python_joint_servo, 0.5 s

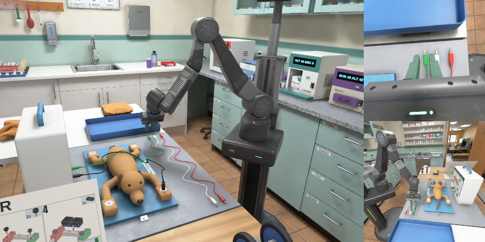R joints 51 47 99 -53 38 119, 263 -492 61, -30 -40 -86, -80 59 0, 18. Torso joints 495. Base. Camera 1307 224 583, -83 -42 -35, -46 89 2
arm.servo_j([0.897, 0.824, 1.735, -0.923, 0.656, 2.080])
arm.gripper.move(0.018)
torso.move(0.495)
base.move(0.000, 0.000, 0.000)

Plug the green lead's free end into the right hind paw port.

arm.servo_j([0.909, 0.888, 1.747, -1.014, 0.607, 2.179])
